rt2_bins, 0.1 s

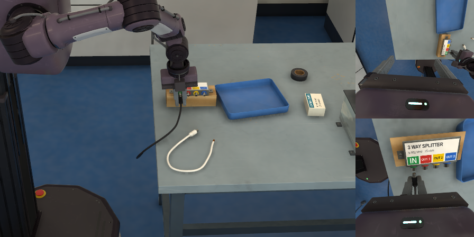R 472 37 52, 8 9 -99, 99 9 9, 12. L 524 322 332, 0 0 -100, 0 -100 0, 110. Camera 467 -1500 1160, 0 79 -61, 100 2 3

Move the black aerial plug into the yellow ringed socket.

0 129 127 128 128 128 128 255 128 128 128 128 128 128 0
